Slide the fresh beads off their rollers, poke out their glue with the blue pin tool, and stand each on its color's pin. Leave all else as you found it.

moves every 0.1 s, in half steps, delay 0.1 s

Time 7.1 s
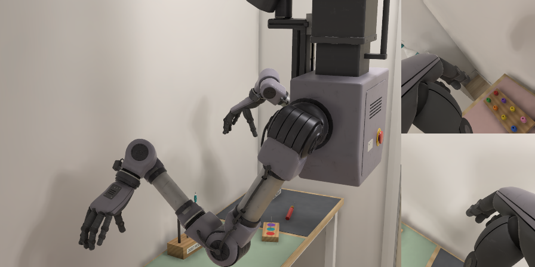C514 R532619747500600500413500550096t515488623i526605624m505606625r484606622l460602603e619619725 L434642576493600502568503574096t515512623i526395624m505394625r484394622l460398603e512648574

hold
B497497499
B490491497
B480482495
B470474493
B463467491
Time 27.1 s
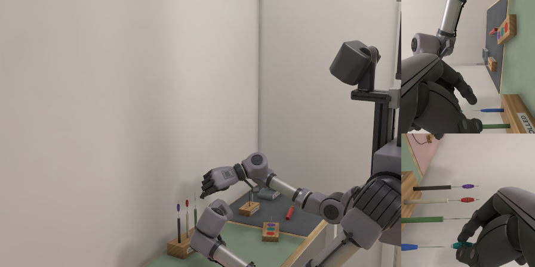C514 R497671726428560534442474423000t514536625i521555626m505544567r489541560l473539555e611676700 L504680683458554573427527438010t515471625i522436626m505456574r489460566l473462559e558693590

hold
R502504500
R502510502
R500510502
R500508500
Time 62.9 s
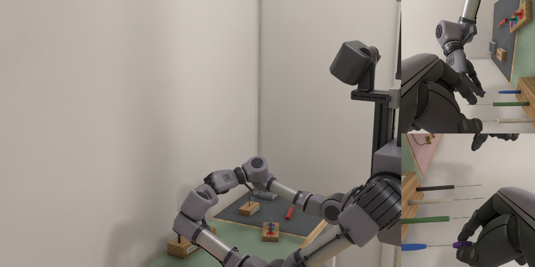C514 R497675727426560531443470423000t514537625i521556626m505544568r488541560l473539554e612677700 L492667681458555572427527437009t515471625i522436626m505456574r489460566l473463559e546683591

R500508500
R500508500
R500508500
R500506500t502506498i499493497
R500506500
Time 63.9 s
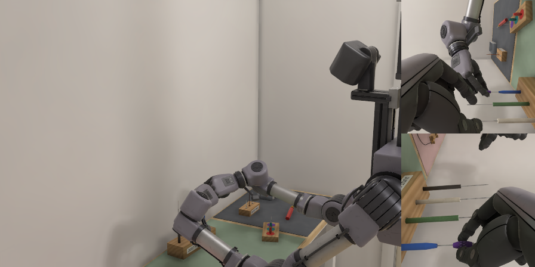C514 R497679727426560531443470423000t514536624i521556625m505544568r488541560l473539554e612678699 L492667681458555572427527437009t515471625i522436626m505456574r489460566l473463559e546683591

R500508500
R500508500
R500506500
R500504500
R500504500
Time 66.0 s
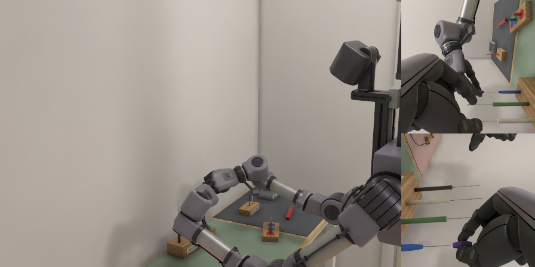C514 R498672727426560531443470423000t514536624i521556625m505544568r488541560l473539554e611676700 L492667681458555572427527437009t515471625i522436626m505456574r489460566l473463559e546683591

R556498518500490500500
R577516524500486500500
R591528529500482500500
R595532529498480500500 L500500498500502500500
R595534531498480500500 L500500494500504500500
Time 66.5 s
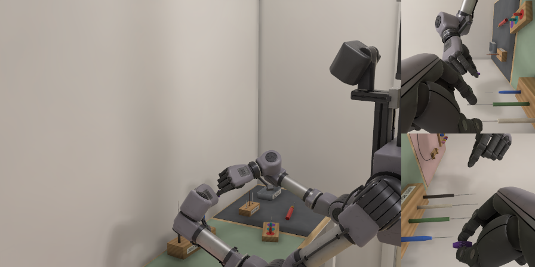C514 R516673732423560522453470417000t514536624i521556625m505544568r488541560l473539554e626683708 L492667681458555572427527437009t515471625i522436626m505456574r489460566l473463559e546683591

R597536531500480500500 L500500486500506500500
R597536531500480500500 L503500478500512500500
R595536531500480500500 L503500472500516500500
R593534531500482500500 L501500466500518500500
R593536531500482500500 L501500462500520500500
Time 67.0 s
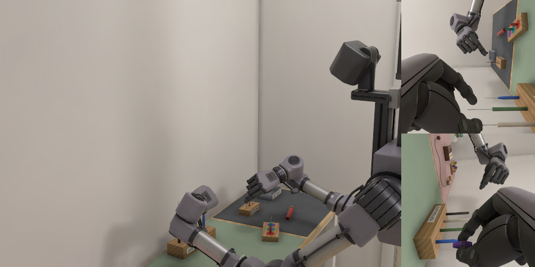C514 R540682739420560509468470410000t514536624i521556625m505544568r488541560l473539554e642686715 L493666677464554576422527443009t515471625i522436626m505456574r489460566l473463559e544682588

R587542529500482498500 L501500466500520500500
R571546524500484498500 L501502474500516500500
R548546515498490500500 L499500480500512500500
R520536507 L500500486500508500500
R506522502 L500498492
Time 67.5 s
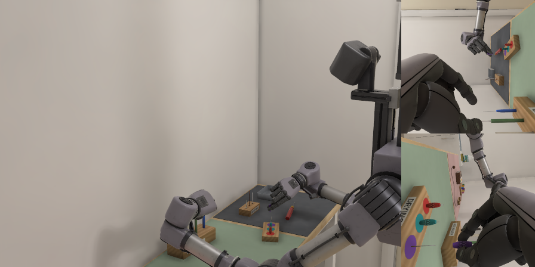C514 R560693745420560497481470407000t514536624i521556625m505544568r488541560l473539554e657686719 L494667669476554581414527457009t515471625i522436626m505456574r489460566l473463559e541679584

R500508500 L498500498
hold
R500500500
hold
R500502500
R498506502
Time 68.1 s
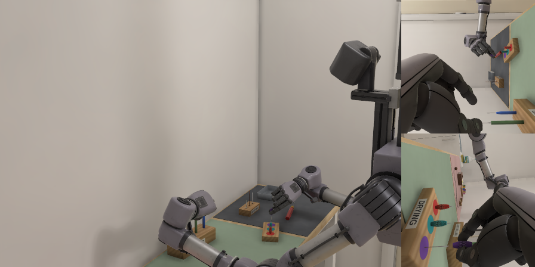C514 R561695745420560497481470407000t514536624i521556625m505544568r488541560l473539554e658687719 L493667668478554581413527458009t515471625i522436626m505456574r489460566l473463559e540679584

R498508500
R500506500
R500506500
R500506500
R500506500
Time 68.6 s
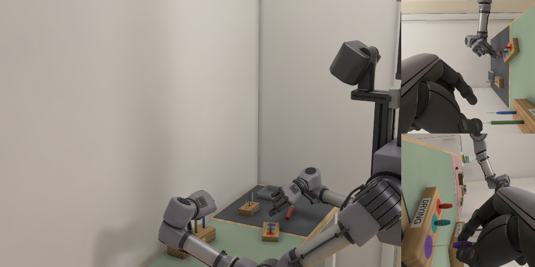C514 R561697745420560497481470407000t514536624i521556625m505544568r488541560l473539554e657687718 L493667668478554581413527458009t515471625i522436626m505456574r489460566l473463559e540679584

hold
R500500500
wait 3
R500508500
R500516500
R500522500
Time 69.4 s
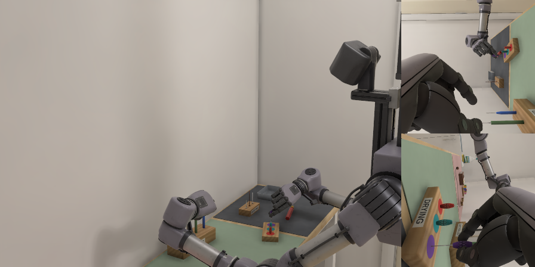C514 R561699745420560497481470407000t514536624i521556625m505544568r488541560l473539554e657688718 L493667668478554581413527458009t515471625i522436626m505456574r489460566l473463559e540679584

R500524500
R500522500
R500520500t502505499i500495498
R500514500t501502500i500498500
R500508500t500499500i500501500
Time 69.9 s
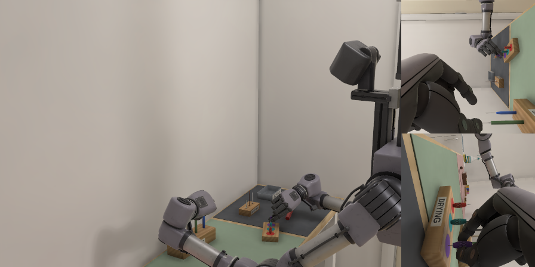C514 R561704745420560497481470407000t515536624i521556625m505544568r488541560l473539554e657688717 L493667668478554581413527458009t515471625i522436626m505456574r489460566l473463559e540679584

R500504500
Rt500499500
Rt500499500i500501500
Rt500497500i500503500
Rt500495500i500505500m500500502r500500502l500499502
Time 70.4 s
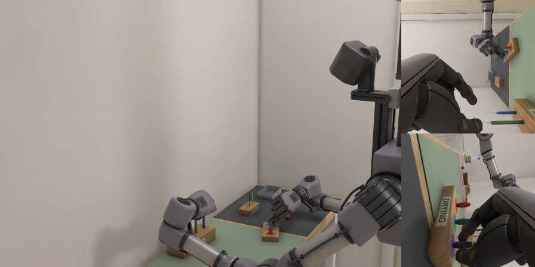C514 R561705745420560497481470407002t514534625i521558626m505544568r488541560l473539554e657689717 L493667668478554581413527458009t515471625i522436626m505456574r489460566l473463559e540679584

Rt500497500m500499504r500499504l500499503
Rm500499505r500499505l500499504
R500498500
R504486500t501499500i500501500m500500502r500500502l500500502 L502496494t500504500i500496500
R508470500m500500502 L504492490t500507500i501493500
